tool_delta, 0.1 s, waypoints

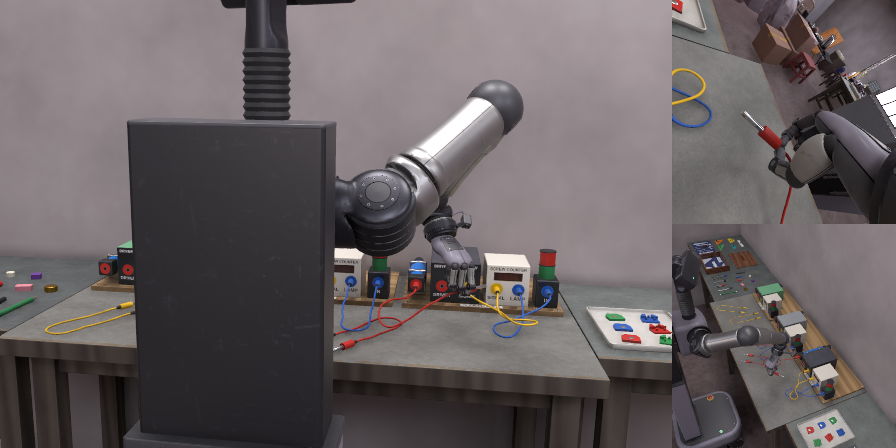R 237 379 1258, 1 100 0, 37 0 -93, 0, tips 15 31 90, 17 44 92, 6 38 53, -8 36 47. Base. Camera 469, 0 19 98, 100 -1 0

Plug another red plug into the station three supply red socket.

R519422520502501421500t501512494i501490493m500500500r500500500 B500500500
